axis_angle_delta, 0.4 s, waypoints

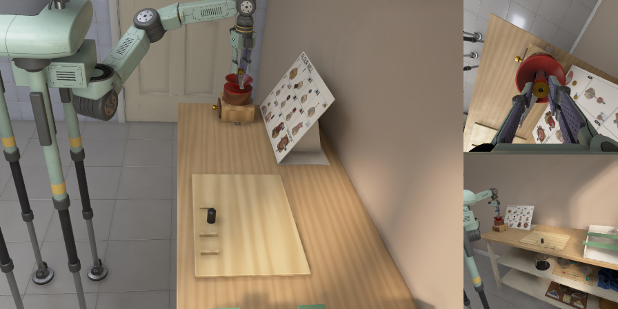R 735 256 1058, 0 1 -100, 91 42 0, 28. Base. Camera 487 -1272 1710, 13 81 -57, 99 -10 8

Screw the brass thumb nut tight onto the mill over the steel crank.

position: 0.0 0.0 0.0; rotation: -0.01 0.01 -1.00 49.0; gripper: 0.0
base: 0.0 0.0 0.0
